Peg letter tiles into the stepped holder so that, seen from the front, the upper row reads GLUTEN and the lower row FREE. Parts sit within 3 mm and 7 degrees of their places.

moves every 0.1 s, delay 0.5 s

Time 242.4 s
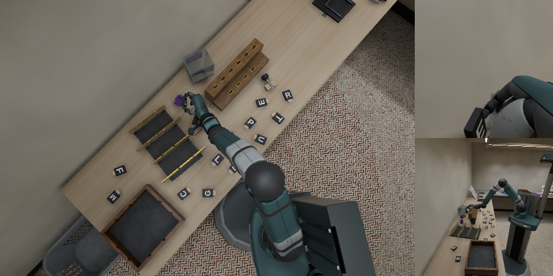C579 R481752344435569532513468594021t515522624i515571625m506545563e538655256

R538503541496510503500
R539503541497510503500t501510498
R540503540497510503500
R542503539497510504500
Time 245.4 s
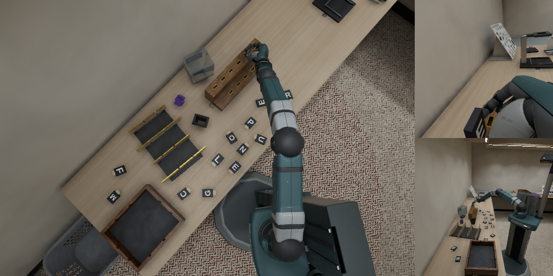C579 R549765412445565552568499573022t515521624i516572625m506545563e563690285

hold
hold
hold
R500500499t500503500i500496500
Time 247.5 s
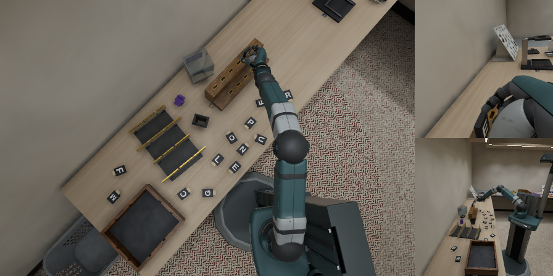C579 R540755400443567548564499577038t515510624i515583626m506543574e559672277

R472492481499495500500
R482497488500497500500
R490499494500498500500
hold
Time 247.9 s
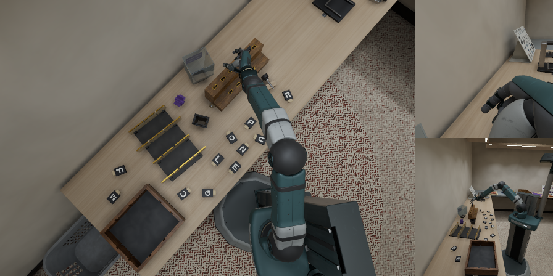C579 R520745387440570538553499585039t515509625i515584626m506543574e552661268

hold
hold
hold
hold
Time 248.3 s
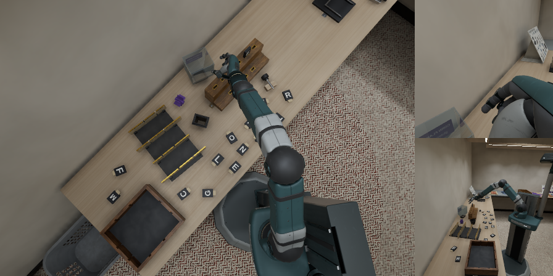C579 R509742380438570534547499588039t515509625i515584626m506543574e550658265

R499500500
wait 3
B498500503
B491500512
B480500525
R501499499 B468499538
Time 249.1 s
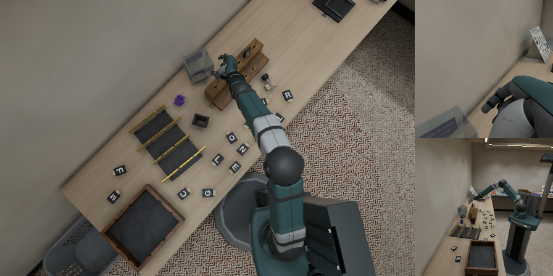C579 R509742380437571533547500588039t515509625i515584626m506543574e549658265

B459498550
B451497559
R500500500 B446497565
R500500500 B441496570
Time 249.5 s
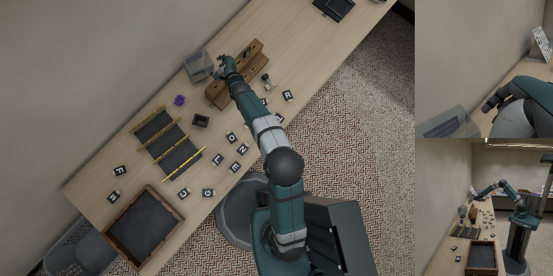C579 R506742377436571531544499590039t515509625i515584626m506543574e551658264

B438496574
R499500500 B437496574
B439496573
B442496570
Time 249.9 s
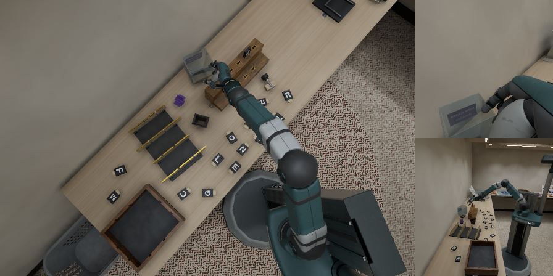C579 R498742367432571520527500596039t515509625i515584626m506543574e562658263

B448497563
B454497554
B463498545
R499500500 B472498533
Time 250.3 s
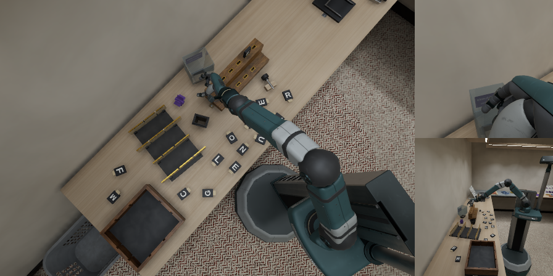C579 R490742351429570504505500600039t515509625i515584626m506543574e576658264

B483499519
R500501500 B492499507
B493499505
B484499512
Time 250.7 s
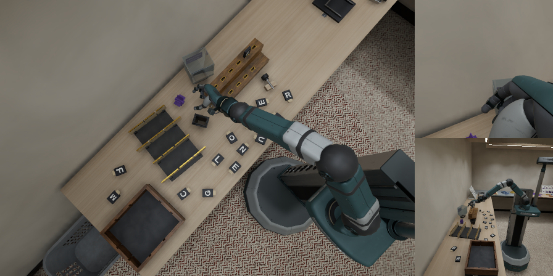C579 R486742338429570491487500599039t515509625i515584626m506543574e586658267

R501499501 B472499520
B461498524
B451498529
R500500499 B444498534
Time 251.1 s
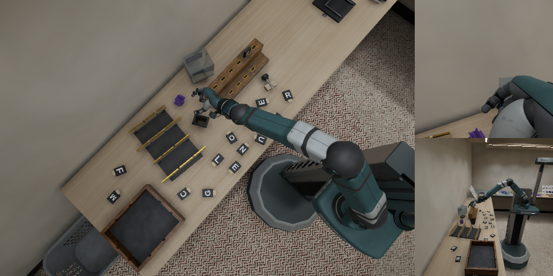C579 R486742336430571489484500599039t515509625i515584626m506543574e589658269

B439498538
B436497542
R499500499 B435497543
B437497541
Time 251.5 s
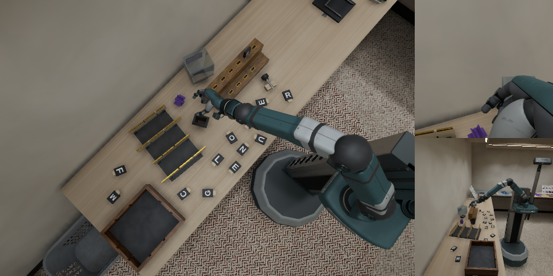C579 R490742334431571483476500597039t515509625i515584626m506543574e597658276

B441498537
B447498533
B454498529
R500500500 B464499523
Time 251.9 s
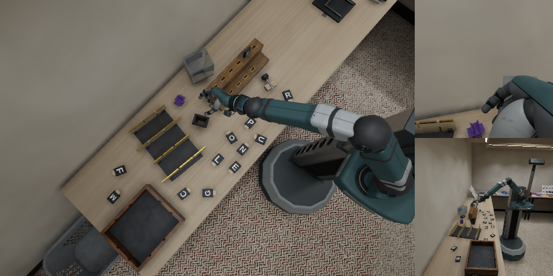C579 R497742334434570474464500593039t515509625i515584626m506543574e611658290

B475499514
R499500500 B487500506
hold
hold
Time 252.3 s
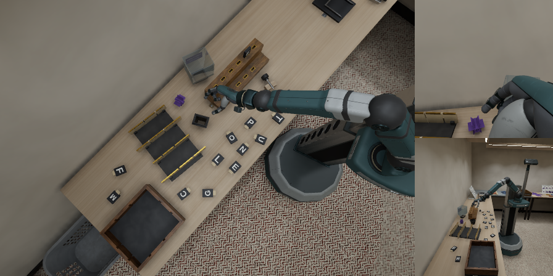C579 R504742335437570467453500588039t515509625i515584626m506543574e621658304

hold
hold
hold
hold
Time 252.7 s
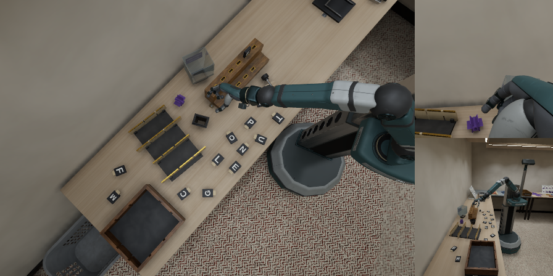C579 R506742338438570466452500587039t515509625i515584626m506543574e624658309

hold
hold
hold
R501505495500499500500
